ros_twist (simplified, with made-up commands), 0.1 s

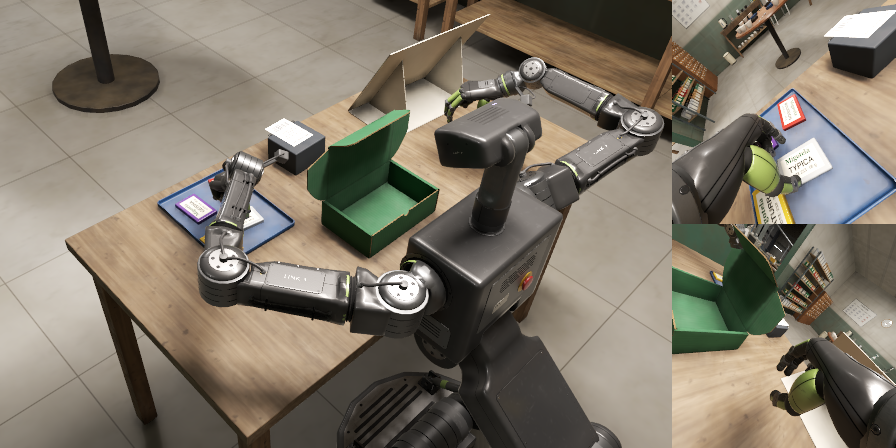R 378 -422 959, 26 21 -94, 72 61 33, 30, tips 15 24 125, 24 69 125, 6 70 125, -10 40 67, -21 39 60. L 587 159 863, -1 -7 -100, -99 15 0, 36, tips 15 -12 125, 15 -81 126, 6 -44 73, -10 -40 65, -21 -39 58. Base. Camera -378 849 1921, 49 -53 -69, -70 -71 5

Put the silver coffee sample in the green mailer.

right_twist: {linear: {x: 0.000, y: 0.000, z: 0.000}, angular: {x: 0.00, y: 0.00, z: 0.00}}
right_gripper: {position: 0.030}
right_thumb: {thumb_x: 0.000, thumb_y: 0.000, thumb_z: 0.000}
right_index: {index_x: 0.000, index_y: 0.000, index_z: 0.000}
right_middle: {middle_x: 0.000, middle_y: 0.000, middle_z: 0.000}
right_ring: {ring_x: 0.000, ring_y: 0.000, ring_z: 0.000}
right_little: {little_x: 0.000, little_y: 0.000, little_z: 0.000}
left_twist: {linear: {x: 0.000, y: 0.000, z: 0.000}, angular: {x: 0.00, y: 0.00, z: 0.00}}
left_gripper: {position: 0.051}
left_thumb: {thumb_x: 0.000, thumb_y: 0.000, thumb_z: 0.000}
left_index: {index_x: 0.000, index_y: 0.000, index_z: 0.000}
left_middle: {middle_x: 0.000, middle_y: 0.000, middle_z: 0.000}
left_ring: {ring_x: 0.000, ring_y: 0.000, ring_z: 0.000}
left_little: {little_x: 0.000, little_y: 0.000, little_z: 0.000}
cmd_vel: {linear: {x: 0.000, y: 0.000}, angular: {z: 0.00}}
